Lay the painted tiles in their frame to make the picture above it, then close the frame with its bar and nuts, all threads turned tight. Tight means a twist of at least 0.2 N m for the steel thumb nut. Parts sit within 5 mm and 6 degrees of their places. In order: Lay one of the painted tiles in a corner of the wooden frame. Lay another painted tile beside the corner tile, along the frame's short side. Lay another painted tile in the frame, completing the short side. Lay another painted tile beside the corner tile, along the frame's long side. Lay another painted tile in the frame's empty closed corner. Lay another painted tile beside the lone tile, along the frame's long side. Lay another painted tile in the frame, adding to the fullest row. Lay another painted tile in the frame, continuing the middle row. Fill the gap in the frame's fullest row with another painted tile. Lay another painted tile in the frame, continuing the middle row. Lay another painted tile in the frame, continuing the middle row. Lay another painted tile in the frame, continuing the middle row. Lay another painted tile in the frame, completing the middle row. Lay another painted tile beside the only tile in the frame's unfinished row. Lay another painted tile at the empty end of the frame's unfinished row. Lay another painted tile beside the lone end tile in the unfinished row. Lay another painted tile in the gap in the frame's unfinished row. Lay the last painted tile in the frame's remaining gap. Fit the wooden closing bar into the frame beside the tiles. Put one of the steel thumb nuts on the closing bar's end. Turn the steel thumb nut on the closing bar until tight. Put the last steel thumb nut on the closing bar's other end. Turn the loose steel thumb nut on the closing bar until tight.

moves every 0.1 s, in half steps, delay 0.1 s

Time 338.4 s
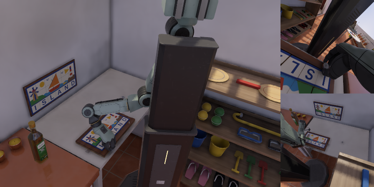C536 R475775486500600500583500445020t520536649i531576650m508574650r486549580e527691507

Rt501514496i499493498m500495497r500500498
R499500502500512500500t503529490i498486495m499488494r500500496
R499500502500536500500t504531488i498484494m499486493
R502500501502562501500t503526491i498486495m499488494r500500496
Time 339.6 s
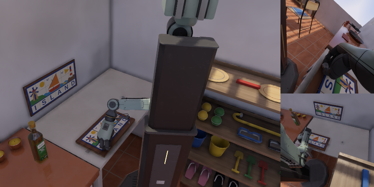C536 R475775486502600500456501410013t517539648i532574649m506568648r486550569e562695509

R503500497500562503500
R501500496502556501500
R502500494502550501500
R502500494502544501500t510536484i496480492r500501499
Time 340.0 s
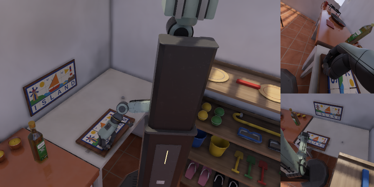C536 R475775486501600500420501440012t515539647i532573649m507569648r486551568e576693510

R501500496502540501500
R501500496502536501500
R501500496502534501500t512536484
R499500494500532500500
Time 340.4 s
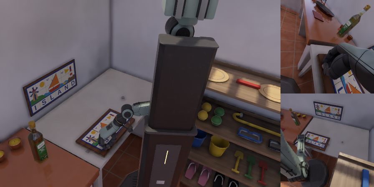C536 R475775486501600500406501466012t514540647i533572649m507569648r486552567e582692513

R499500494500532500500
R499500494502532501500t513536484
R499500494502532501500
R498500493500532500500
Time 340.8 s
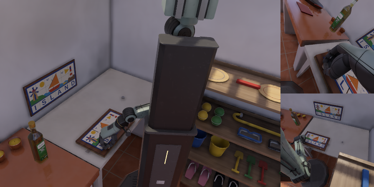C536 R475775486501600500401501490012t515540647i533572649m507569648r486552567e583691517

R498500493500536500500t514536484i494480492
R498500493502540501500
R498500493503542500500
R495500493501546498500t510526490i498484494m500492496
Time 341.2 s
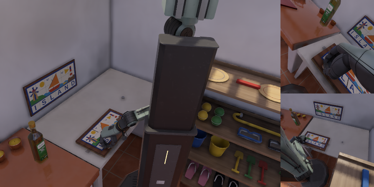C536 R475775486500600500402500518013t516539647i530574649m507569648r486552567e580691521

R495500493500544500500t503508498i500495499m500498499
R495500493502536501500t499500500i501500500m500501500
R497500495502520501500t501500500i500501500
R497500495501506498500t503500500i500502500
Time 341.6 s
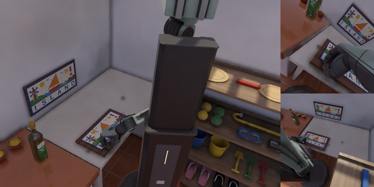C536 R475775486500600500411500546016t512537648i531574650m507571649r486552567e574693521

Rt503500500i500502500m500501500
Rt503498500i500504500m500503500
Rt505495500i500507500m500507500r500498504
Rt506496500i499508500m501509500r500498506
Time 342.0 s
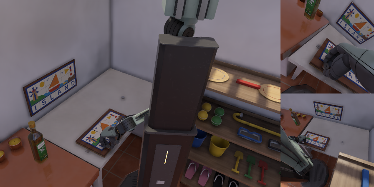C536 R475775486501600500412500547021t514535648i531577649m507573649r486552567e573693521

R498500499500492500500t505497501i499504501m501508501r500499506
R502500501500476500500t502500500i500500501m501503501r500499507
R502500501500464500500t500501501m500500501r500499506
R502502501500456500500i500498500r500498505
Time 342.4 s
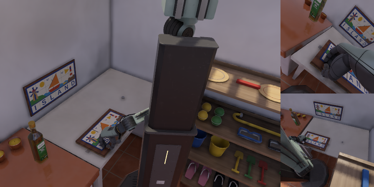C536 R475775486501600500407500536031t520532648i531582650m508581649r486550576e574693521

R502502501500454500500m500499500r500499503
R500502500500458500500m500499500
R500502500498462499500i500499500
R502502501498464499500
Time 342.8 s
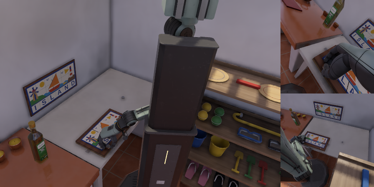C536 R475775486500600501400500503029t519532649i530581650m508580650r486548579e580692520

R502502501500466500500
R502502501500468500500
R500502500498470499500i501499499
R500502500498468499500
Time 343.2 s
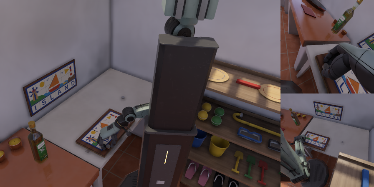C536 R475775486500600500402500478028t519532649i530580650m508580650r486548580e583691517

R500502500500466500500
R500500500500466500500i500501500
R500500500500462500500
R499500502500458500500
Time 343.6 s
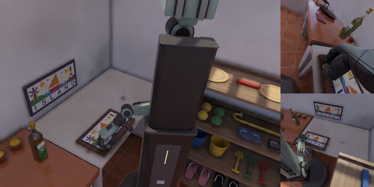C536 R475775486500600500411501454028t519532649i531580649m508579650r486548580e581692513

R499500502500454500500
R499500502500448500500
R500502500500440500500
R500502500500434497500
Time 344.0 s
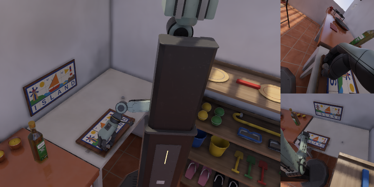C536 R475775486500600500435500424028t520533649i531580649m508579650r486548580e575693509

R499502502500426497500
R497502503500416500500
R499502502501408498500
R499502502500402497500
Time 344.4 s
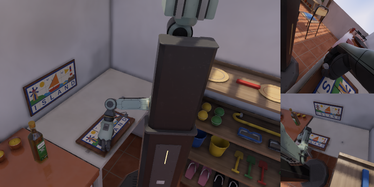C536 R475775486499600500488500401027t520533649i531580649m508579650r486548580e559695509

R499502502500406497500t499503500i500499501m500498500
R497500500500420497500t499505500i500497501m500495500
R498500499501440498500t499505500i500496500
R500502500501468498500t499500500i500494500m500495500
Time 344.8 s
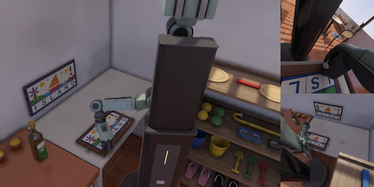C536 R474775486500600499551500414023t520535649i531578650m508576650r486548580e538693510

Ri500494500m500495500
Rt500504499i499498500m500499500
Rt501521494i498493497m500493497r500500498
R500502503501508498500t504535486i497486494m499487493r500500496
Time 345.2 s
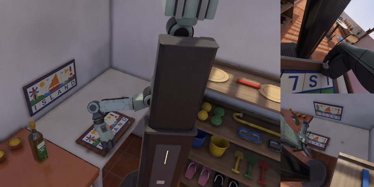C536 R475775486500600500558500419020t520535649i531575650m508573650r486548580e534693509

R502500501500526500500t505541482i497482493m499483491
R503500500500548500500t506538483r500500496
R503500500502572501500i497481493m499483492r500500497
R503500500502586501500t508537484r500500497
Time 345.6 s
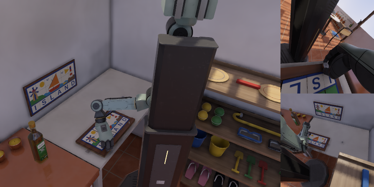C536 R474775486501600500535500406015t517540648i531575650m508573649r486548575e539694510

R504500498500590500500t510537484r500501497
R503500497500590500500
R503500497500586503500t516536484r500501497
R501500498500574503500t511522493i498489496m500492496r500500499
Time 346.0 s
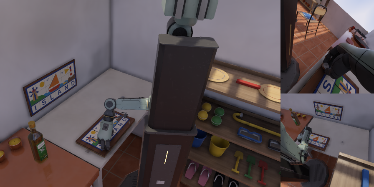C536 R475775486502600500469501405011t509542647i531573649m507570648r486549571e558695509

R501498498500554503500t504503500i499499500m500498500r500499501
R500498497502536501500t503499501i500502501m500499500
R501500498502518501500t504499500i499502500m500500499
Rt504500500m500501499
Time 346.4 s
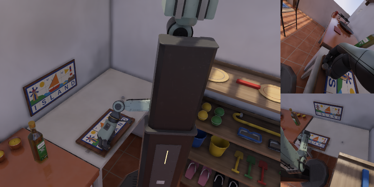C536 R474775486501600500438501421014t507539647i532574650m507571649r486549572e571694509

R503500500t504500500i500502500
Rt503497500i500505500m500504500
Rt506494501i500506500m500507501r500500503
Rt509494501i500504500m501508501r500500506
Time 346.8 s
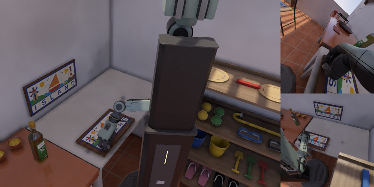C536 R475775486500600500438500422021t511536647i531578650m507574648r486549572e572694509

R500500500500494500500t507497501i500501500m501504501r500500506
R500500500500484500500r500500504
R500500500500486500500r500500502
R498500499500494500500i499500500m501500500r500500502
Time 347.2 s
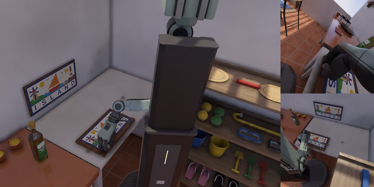C536 R475775486500600500443500418029t519532648i531580650m508580649r486548578e571694509

R500500500500492500500t501504500i499497500m500497500
R499500502500484500500i500496500m500496500
R499500502500484500500
Rt500499500i500496500m500496500
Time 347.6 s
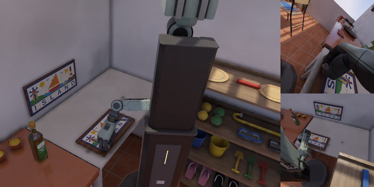C536 R475775486500600501451500413023t520535648i531577650m508577649r486548580e568694509

Rt500498500i500496500m500496500
Ri500496500m500496500
Ri500501500m500496500
Rm500496500
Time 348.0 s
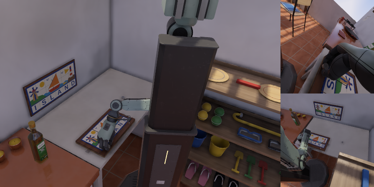C536 R475775486500600500452500412021t520533648i531574650m508573650r486548580e567694509

R500500500500502500500t501510498i499495498m500496498r500500499
R500500500500512500500t502525493i498486496m499490495r500500496
R502500501500526500500t503533488i497483494m499486492
R502500501500540500500t503526491i498487496m499489495r500500496
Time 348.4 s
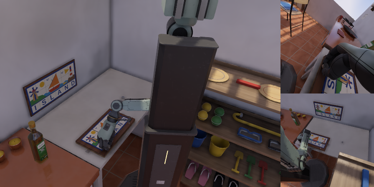C536 R475775486500600500446501416016t519536648i531573649m508570649r486548577e568694509

R501500498500550500500t505527491i498486496m500488495r500500497
R501500498500552500500t507530489i498484495m500485493r500500497
R500500500502550501500t510534486i497484494m499483491r500501497
R500500500502544501500t512537484i496484493m498481490r500501497
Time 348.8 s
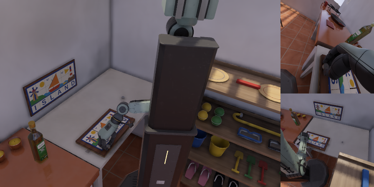C536 R475775486501600500420501440015t513537648i532571649m509572649r486549573e577693510

R501500498500540500500t513536485m499483492r500501497
R501500498500538500500t515535485i496482493m501486493r500501497
R501500498502534501500t517535486r500501497
R501500498502528501500t519535485
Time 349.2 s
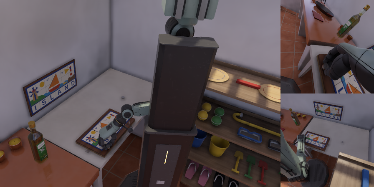C536 R475775486501600500406501466012t510539647i532571649m508569648r486550570e582692513

R503500497500522500500r500501498
R503500497501522498500t521536485m498484493r500501499
R501500498501526498500
R500500497500520500500t522536484i495482492m498483491
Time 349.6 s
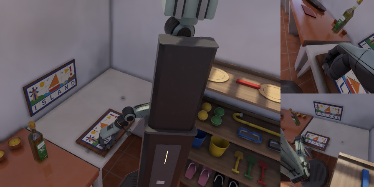C536 R475775486501600500402501483013t511539647i532570649m508571649r486551567e583691516

hold
hold
hold
hold
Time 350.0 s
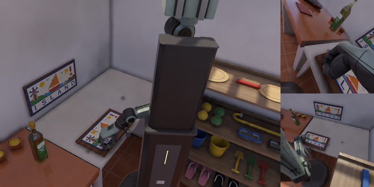C536 R475775486500600500401500488014t518538648i532570649m507570649r486551567e583691518

Rt510525491i497488495m500489495
Rt502506499i499497499m500497499
Rt500499500i500501500m500501500
hold
Ri500501500
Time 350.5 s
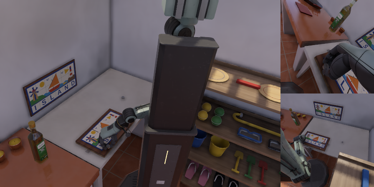C536 R475775486500600500401500489018t517535648i532572649m507572649r486551567e582691518

Rt501500500i500501500m500501500
Rt501498500i500504500m500504500
Rt502496500i499507500m500507500r500498504
Rt503497500i499507500m501507501r500497507
Rt502499500i499504500m501504501r500498509
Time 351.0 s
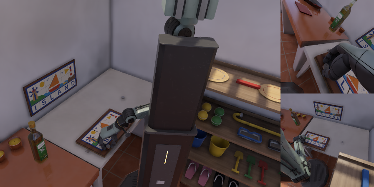C536 R475775486500600500401500489026t518532648i532577649m507577649r486550569e582691518

Rr500499507
Rt500501500r500500505
hold
Rr500500502
